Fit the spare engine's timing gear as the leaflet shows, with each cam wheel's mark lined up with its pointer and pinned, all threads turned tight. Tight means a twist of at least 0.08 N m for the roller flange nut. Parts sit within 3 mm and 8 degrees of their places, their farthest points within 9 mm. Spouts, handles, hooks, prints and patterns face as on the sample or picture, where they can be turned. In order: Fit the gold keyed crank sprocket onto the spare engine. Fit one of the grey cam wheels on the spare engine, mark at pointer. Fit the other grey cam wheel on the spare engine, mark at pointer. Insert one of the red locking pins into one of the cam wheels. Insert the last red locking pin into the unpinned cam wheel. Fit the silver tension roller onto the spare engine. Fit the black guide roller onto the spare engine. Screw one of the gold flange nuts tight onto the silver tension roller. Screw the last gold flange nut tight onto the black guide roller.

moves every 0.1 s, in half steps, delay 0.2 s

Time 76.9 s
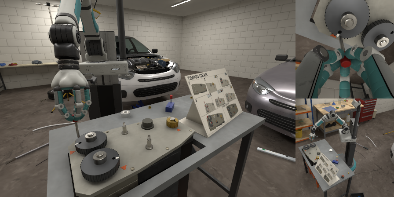C519 R439552354505597476518476405013t500486647i514495647m509512647r492511647l488496646e421428448

R498522502
R498520502
R497524504
R497526504
R499526504
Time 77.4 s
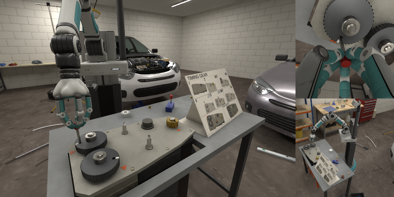C519 R439558353506597476518475405013t500486647i514495647m509512647r492511647l488496646e421431445

R499522504
R498518502
R498514502
R498508502
R498502502
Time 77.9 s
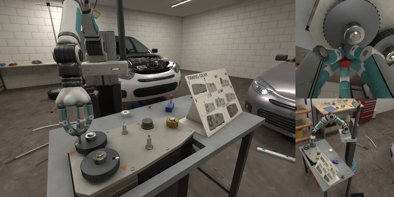C519 R439565354506597476518475405013t500486647i514495647m509512646r492511647l488496646e421435442

hold
Rt501515491i478508485r514485488l519504488
Rt501511494i483506489m490486490r511488491l515503491
Rt500504498i494502497m496495497r504496497l505501497
R498498502t500499500i500499500m501500500r499500500l499500500
hold
Rt500499500i501500500m501500500r500501500
Rm500501499l500500499
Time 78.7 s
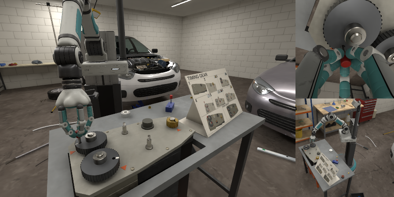C519 R439566354506597476518475405016t500484647i515495647m510513647r491512647l486495647e422435442

Rt500497499i503499499m501502499r499502499l497499499
Rt500493499i506498499m504505499r496506499l492497500
Rt500491500i508497499m505507500r495508499l491497500
Rt500494500i506498500m503505500r496506500
Rt500498500i503499500l497499500
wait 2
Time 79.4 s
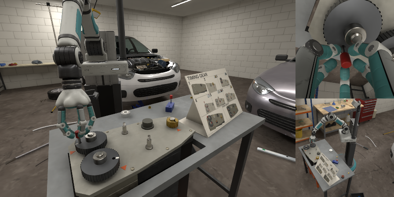C519 R439566354506597476518475405033t500475646i523493646m514520646r486520646l477493646e422435441

Rm500499500
hold
hold
hold
hold
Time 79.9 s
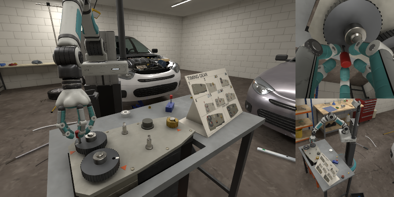C519 R439566354506597476518475405033t500476646i523493646m514520646r486520646l477492646e421435441

R500484502
R499466504
R502442509
R511428518500496500500t500498500i502499500m502502500r498502500l497499500
R536448547498488500500t500495500i504498500m503504500r497504500l495499500
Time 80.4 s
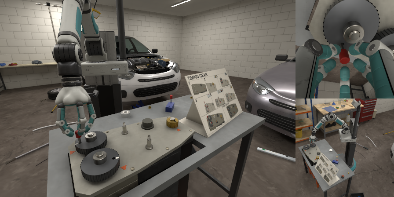C519 R439562354506597476518475405032t500476646i523493646m514519646r486520646l477492646e421431445

R559478576496480499500r497503500
R571498592496476499500
R574502595494474501500
R574504595496474501500
R572504596498474500500
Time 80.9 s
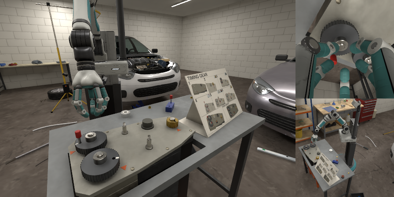C519 R451553368509596474530473409041t500471646i527491646m517523646r483523646l473491646e424423456

R572504595498474500500
R572504595498476500500
R574504595500476500500
R574504595502474500500
R573504593502474498500
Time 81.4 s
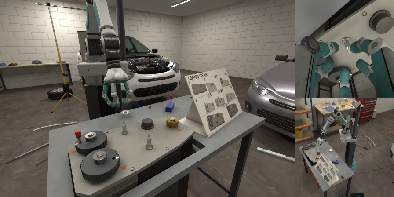C519 R473555396515595474553470421042t500471646i527491646m517523646r483523646l472491646e432416470

R572504595502474498500
R574504595502474498500
R574504595502474498500
R575504593502474498500
R574504595502474498500
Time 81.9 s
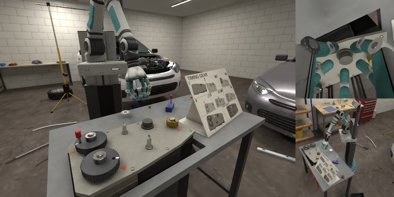C519 R494557422520596479570471435042t500471646i527491646m517523646r483523646l472491646e439415479

R572504595502474498500
R573502593502474498500
R575502593500474498500
R576504595500474498500
R574504595502474500500
